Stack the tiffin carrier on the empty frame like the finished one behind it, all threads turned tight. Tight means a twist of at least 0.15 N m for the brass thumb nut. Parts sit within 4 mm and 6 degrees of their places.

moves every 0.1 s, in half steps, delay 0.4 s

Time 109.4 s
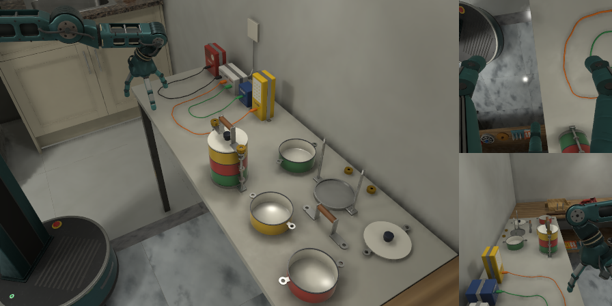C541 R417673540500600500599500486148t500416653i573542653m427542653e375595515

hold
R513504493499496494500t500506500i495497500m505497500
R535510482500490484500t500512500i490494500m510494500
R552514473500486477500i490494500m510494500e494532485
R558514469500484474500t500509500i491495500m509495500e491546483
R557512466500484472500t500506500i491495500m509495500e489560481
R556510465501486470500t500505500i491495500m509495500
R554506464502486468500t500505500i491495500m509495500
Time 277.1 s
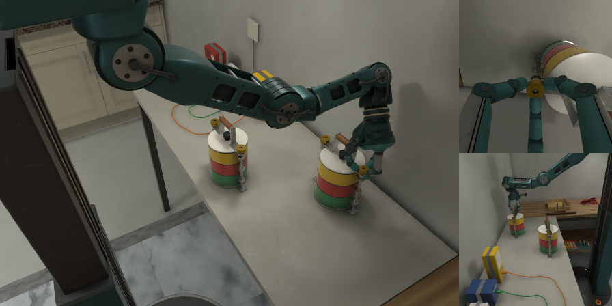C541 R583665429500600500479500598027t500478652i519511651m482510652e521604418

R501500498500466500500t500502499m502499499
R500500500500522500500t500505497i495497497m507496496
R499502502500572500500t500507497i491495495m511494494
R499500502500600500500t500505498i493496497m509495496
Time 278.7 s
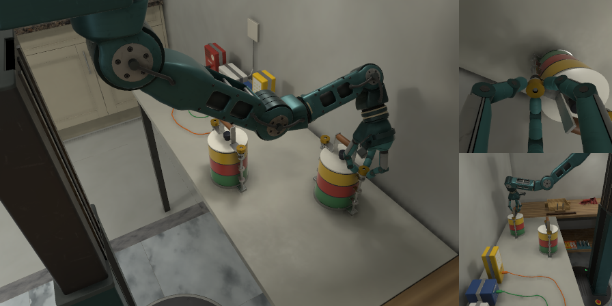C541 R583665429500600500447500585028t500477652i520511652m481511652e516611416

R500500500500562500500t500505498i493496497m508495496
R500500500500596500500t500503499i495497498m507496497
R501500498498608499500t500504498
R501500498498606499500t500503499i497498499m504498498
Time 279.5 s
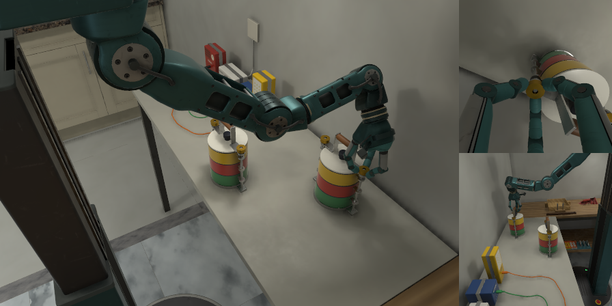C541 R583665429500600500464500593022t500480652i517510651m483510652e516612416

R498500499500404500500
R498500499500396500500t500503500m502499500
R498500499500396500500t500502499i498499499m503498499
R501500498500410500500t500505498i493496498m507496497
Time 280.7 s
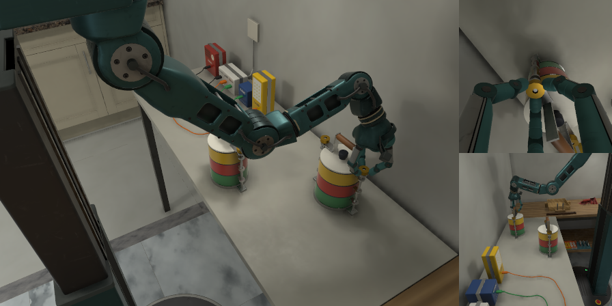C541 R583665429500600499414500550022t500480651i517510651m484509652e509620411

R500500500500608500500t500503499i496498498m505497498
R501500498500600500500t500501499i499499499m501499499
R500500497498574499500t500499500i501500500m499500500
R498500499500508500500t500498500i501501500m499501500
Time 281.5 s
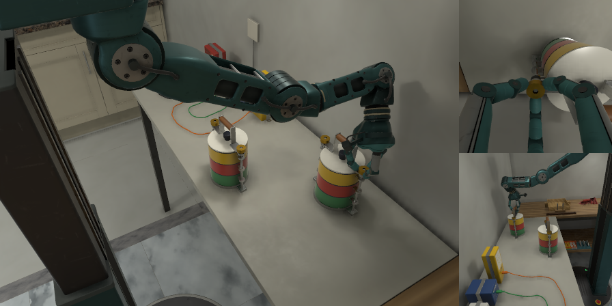C541 R583665429500600500495500600025t500479652i518511652m482510652e523602419

R498500499500394500500i501501501
R501500498500432500500t500501499i498499499m503498498
R500502497500480500500t500503498i493496497m506496496
R498502499500538500500t500506496i490494495m510494494
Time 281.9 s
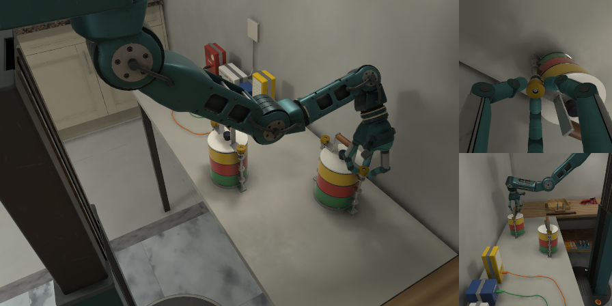C541 R583665429500600500431500572027t500478652i520512653m482511653e512617414

R498502499500582500500t500503499i495497498m506496497
R500500500500606500500t500503499m507496497
R500500500500610500500
R501500498497600500500t500502499i498499499m503498499
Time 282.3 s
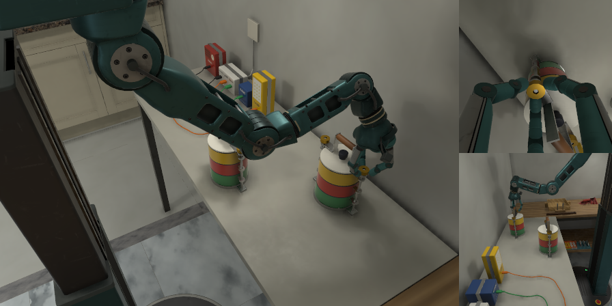C541 R583665429500600500415500552024t500480652i518510652m483510652e509620411

R501498498497586500500t500500499i501500500m499500500
R500498497500534500500t500499500m498501500
R500500497500468500500t500499500i501501500
R498502499502422501500
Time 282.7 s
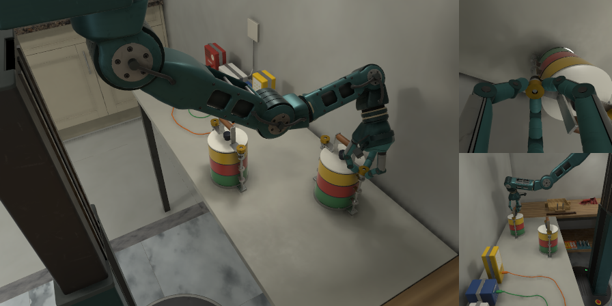C541 R583665429500600500473500596023t500480652i517510651m484509652e517610417

R498500499500402500500
R498500499500392500500t500503501i502501501m502499501
R500500500500390500500
R501500498500414500500t500501501i501501501m501500500
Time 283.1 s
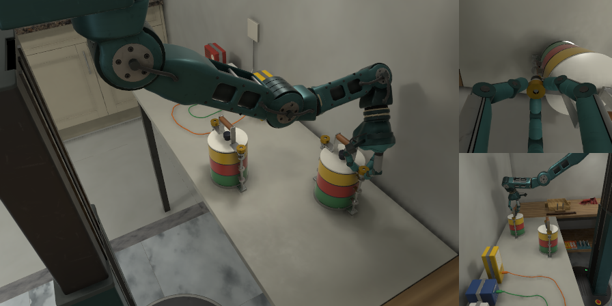C541 R583665429500600500480500598026t500479651i519511652m482510652e521604418

Rt500501499i496498499m504498498
R497500500500516500500t500504497i491495496m508495495
R497500500500566500500t500502498i494497498m506497497
R499500502500598500500i498499499
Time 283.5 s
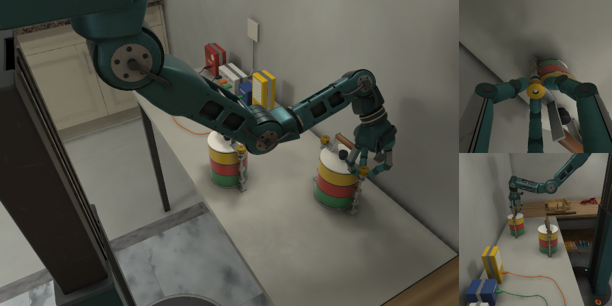C541 R583665429499600500418500557026t500480653i520512652m482510653e511618413

R502500501498608499500t500503499i497498499
R501498498498604499500t500502499i498499499m503498498
R501498498498594499500t500501500i499500500m499500500
R501498498500560500500t500499500i501500500
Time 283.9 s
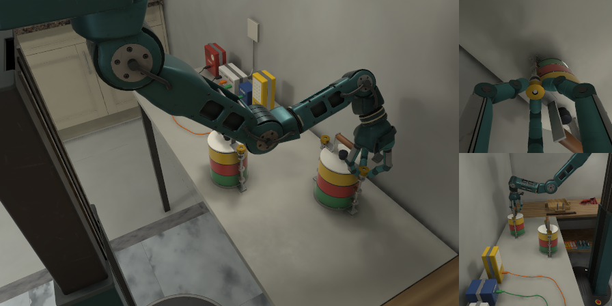C541 R583665429499600500431499573023t500480652i517510651m483510652e511618413

R501498498500494500500t500498500i501501500m498501500
R500500500502438501500
R497500500500408500500
R498500499500394500500t500501501i501501501m502499501
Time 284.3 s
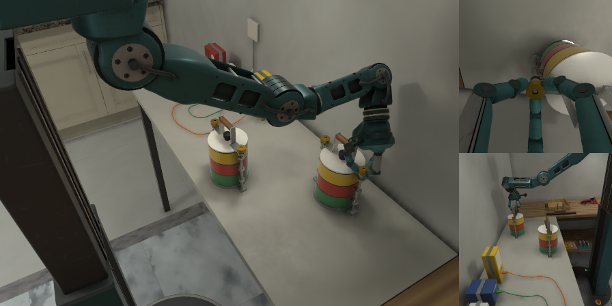C541 R583665429500600500499500600025t500479652i518511652m482510652e523601419

R498500499500390500500t500503501m503498501
R500500497500400500500t500504501
R500500497498442499500t500502499i496498499m503498498
R500502500500492500500t500505498i491495497m507496496
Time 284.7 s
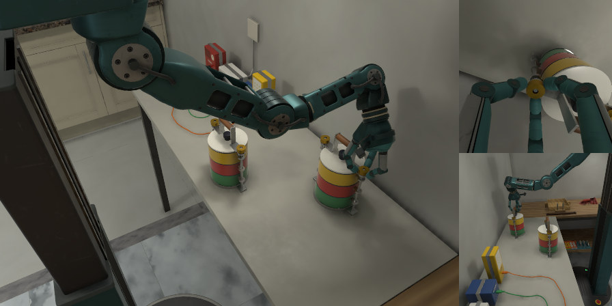C541 R583665429500600500452500588028t500478652i519511652m481511652e517610417

R499502502500548500500t500506496i489494495m511494494
R499500502500588500500t500504498i494496497m508495496
R500500500500606500500
R500500500500608500500i496498498m506496497
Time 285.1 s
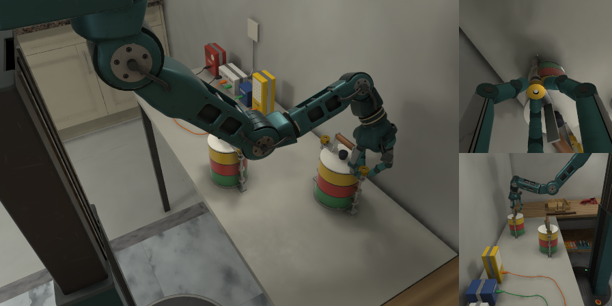C541 R583665428500600500414500551024t500480652i518510652m483510653e509620411

R500498500498600499500t500501499i498499499m502499499
R500498500497580500500t500499500i501500500m499500500
R500498500499520502500m499501500
R502498501500456500500t500498500i501501500m498501500
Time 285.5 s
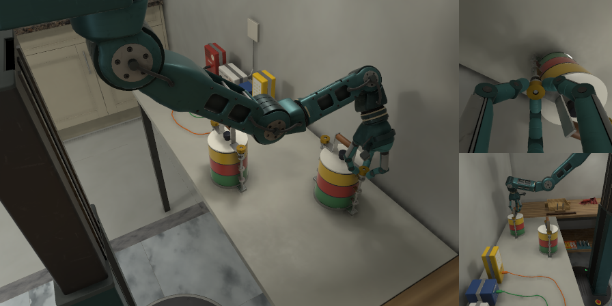C541 R583665428500600500458499591022t500481652i517510652m483510652e515613415

R500502500503416500500t500498500i501501500
R498500499502398501500m500500501
R498500499500396500500i497498500m503498500
R498500499498400499500t500499501i497498501
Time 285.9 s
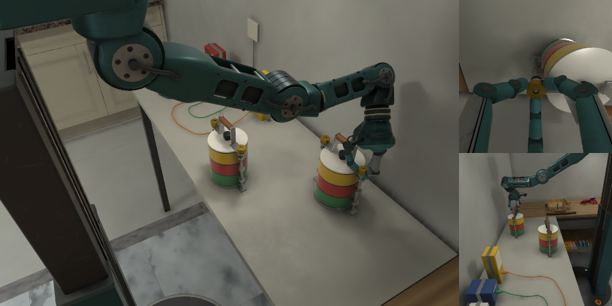C541 R583665429499600500491500600025t500479652i519511652m482510652e523601419

R500500497498428499500
R501500498500468500500t500501500i498499499m503498499
R500500500500492500500t500505498i495497496m508496496
R500500500t500509496i491495494m512493494
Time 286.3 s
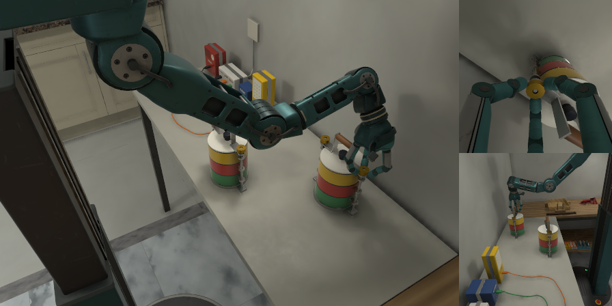C541 R583665429499600500428499569026t500478652i519511652m482510653e513616414

Rt500506497i492495495m510494494
R498500499500530500500t500506497i490494495m512493494
R498500499502574501500i489494495
R500498500500604500500t500507497m512493494
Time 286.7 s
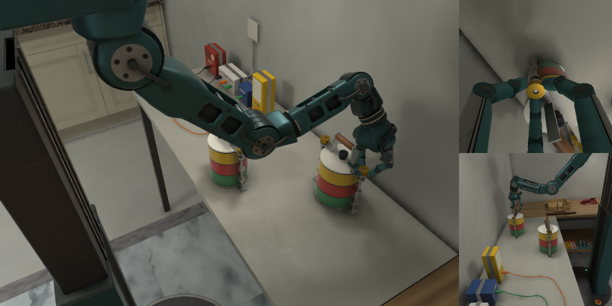C541 R583665429500600499413500550023t500479652i517510652m483510652e509620411

R500498500498612499500
R500498500498604499500t500503499i495497498m506497498
R500498500500590500500t500499500i500500499m499500500
R500498500500558500500t500499500i501500500
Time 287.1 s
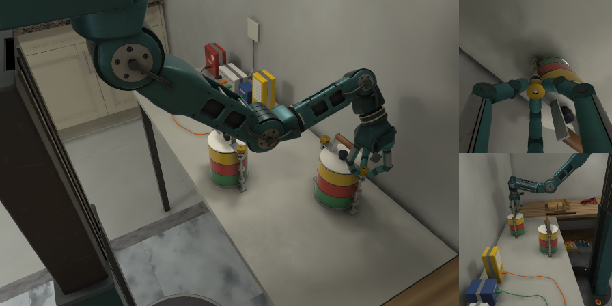C541 R583665429499600500444499583022t500480651i517510651m484509652e514614415

R501498498500496500500t500499500i501501500m499501500
R501500498500446500500
R498502499500416500500
R498500499500400500500t500498501i501501500
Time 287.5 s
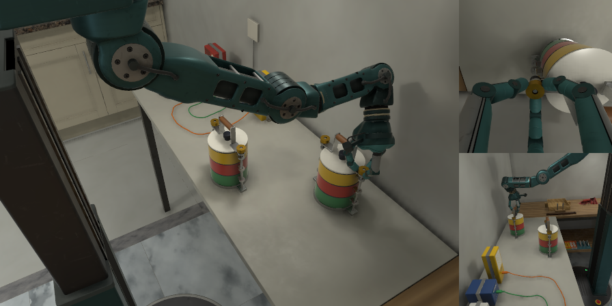C541 R583665429500600500504500600025t500479651i518510651m483510652e524598419

R498500499500390500500t500502501m502499500
R498500499500388500500i501501501m500500501
R500500497500418500500t500504500m499500500
R500500497500470500500t500502499i496498499m504498498
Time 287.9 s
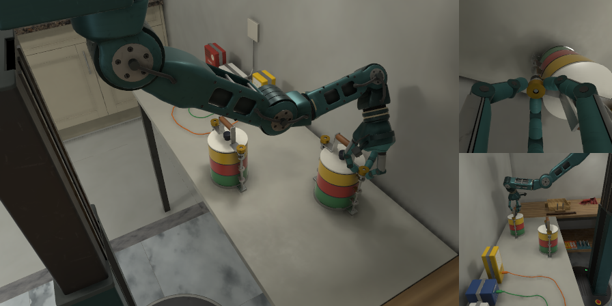C541 R583665429500600500452500588027t500478651i519511652m482510652e515612416

R499502502500528500500t500505497i491495496m511494494
R498502503500578500500t500504498m511494495
R499500502500606500500t500503499i496498498m508496497
R501498498498614499500t500504498i495497498m507496497
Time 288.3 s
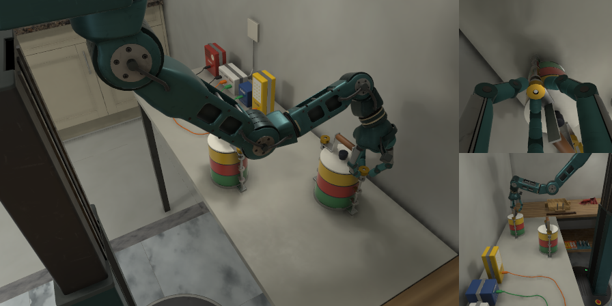C541 R583665428500600500412500548027t500480652i520512653m481511653e509620411

R501500496497604500500t500503499i498499499m503498499
R501500496500590500500t500501499i501500500m499500500
R498498499500558500500t500499500i501501500m499501500
R498498499500496500500t500498500i501501500m498501500
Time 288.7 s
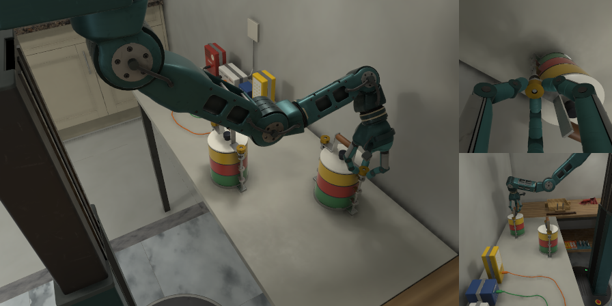C541 R583665429500600500463500593023t500479652i517510651m484509652e517610417

R500500500500444500500
R500502500500412500500t500499500
R500500500500396500500i501501501
R498500499500388500500t500504500i498499501m503499500
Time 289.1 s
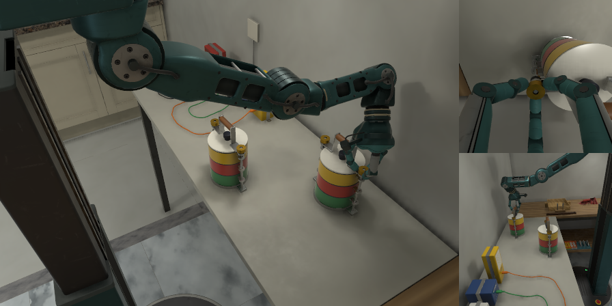C541 R583665429500600500503500600026t500479652i519511651m482510652e524599419

R498500499500388500500
R500500497500424500500i497498500
R500500500501474498500t500502499i497498498m503498498
R499500502500534500500t500505497i492495496m510494495
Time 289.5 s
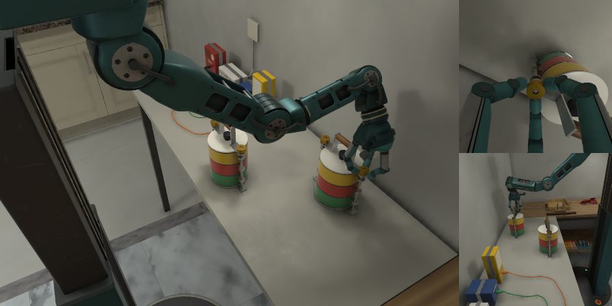C541 R583665429499600500433499574027t500478652i520511652m482511652e512616414

R497500500500582500500t500507496i489494494m513493493
R499500502500608500500t500506497i492496496m510494495
R502498501498614499500
R502498497497604500500t500504499i497499499m503498499
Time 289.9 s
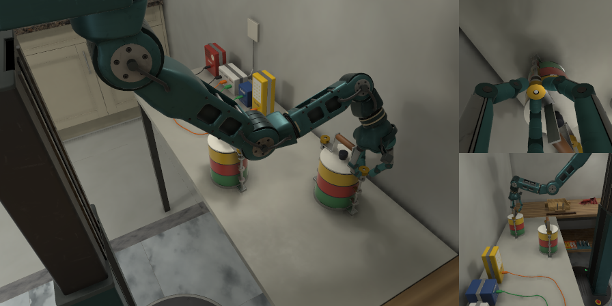C541 R583665428500600500418500557023t500480652i517510652m483510652e510620412

R501500496499590502500t500501500i500500501m499501501
R498498499500552500500t500499500i501500500m498501501
R500498500500490500500t500498500i501500500m498501500
R500500500500440500500
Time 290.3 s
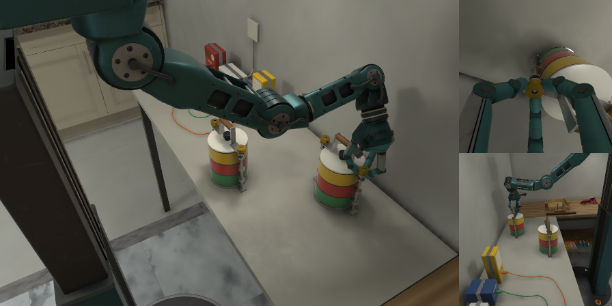C541 R583665429500600500473500596022t500479652i517510651m484509651e517610417

R500500500500410500500
R500500500500398500500t500500501m501499501
R498500499500424500500t500503501i497498501m503499501
R500502497500464500500
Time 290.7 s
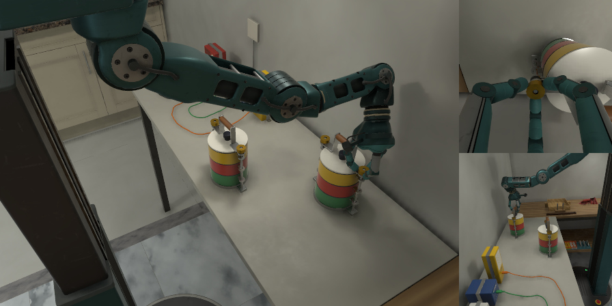C541 R583665429500600500483500599027t500478652i519511652m482511652e521605418

Rt500502499i497498499m504497498
R500504500500498500500t500505497i492495495m510494494
Rt500507496i489494493m512493493
Rt500506497m511494494
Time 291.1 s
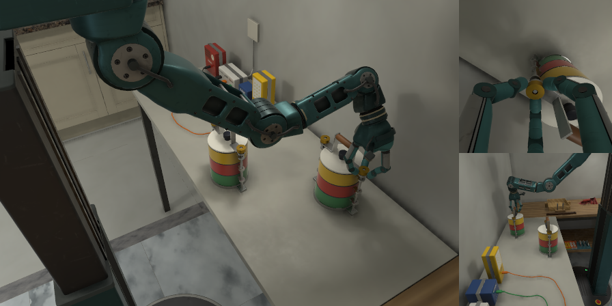C541 R583665429500600500437500578025t500479653i518510653m482511653e513615415

Rt500508496i487493493m513492493
Rm514492492
hold
R500500497
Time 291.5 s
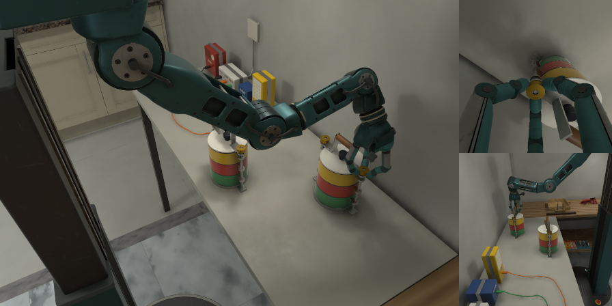C541 R583665429500600500435500576023t500481651i517510652m483510652e512616414

Ri487492493
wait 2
Rt500510495i484491491m517491490
R500500497500504500500t500515493i478487487m523487486
R500500497500520500500t500515492i477487486m524487485
R500500497500536500500m524487485
R501500498497546500500t500515492m524487485
R501500498497546500500t500516492m523487485
